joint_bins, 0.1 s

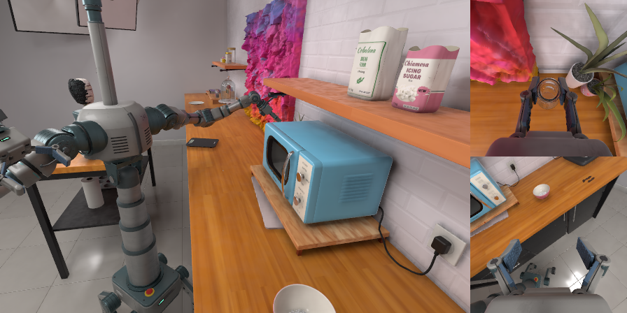R joints 0 65 64 144 -80 97 36, 303 -360 372, 78 26 -57, 20 -96 -18, 96. L joints -24 72 60 73 -123 67 6, 346 874 242, 55 51 -66, 67 -74 -1, 33. Torso joints 417. Base. Camera 906 -536 633, -48 78 -40, 85 53 1

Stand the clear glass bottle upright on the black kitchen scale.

128 128 128 128 128 128 128 255 125 117 141 143 118 140 131 61 128 128 128 128
